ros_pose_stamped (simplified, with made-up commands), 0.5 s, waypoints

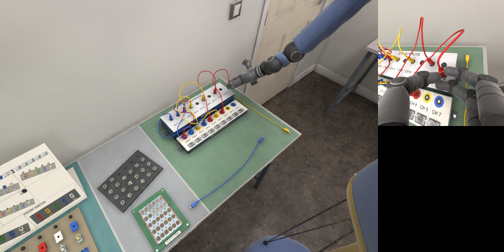R 481 -799 128, 71 -14 -69, -46 -84 -30, 0, tips 0 -12 160, 15 16 162, -15 -1 157. Base. Camera 494 119 921, 15 -60 -79, -98 -20 -4
pose: {position: {x: 0.4806, y: -0.7989, z: 0.1280}, orientation: {x: -0.876, y: 0.283, z: -0.388, w: 0.048}}
gripper: {position: 0.0000}
thumb: {thumb_x: 0.0000, thumb_y: -0.0119, thumb_z: 0.1602}
index: {index_x: 0.0152, index_y: 0.0156, index_z: 0.1623}
middle: {middle_x: -0.0152, middle_y: -0.0007, middle_z: 0.1567}
base: {forward: 0.0000, left: 0.0000, turn_left: 0.000}

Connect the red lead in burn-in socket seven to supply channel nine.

pose: {position: {x: 0.5016, y: -0.8057, z: 0.1251}, orientation: {x: -0.876, y: 0.283, z: -0.388, w: 0.047}}
thumb: {thumb_x: 0.0000, thumb_y: -0.0018, thumb_z: 0.1532}
index: {index_x: 0.0152, index_y: -0.0014, index_z: 0.1523}
middle: {middle_x: -0.0152, middle_y: -0.0008, middle_z: 0.1557}
base: {forward: 0.0001, left: 0.0000, turn_left: 0.001}
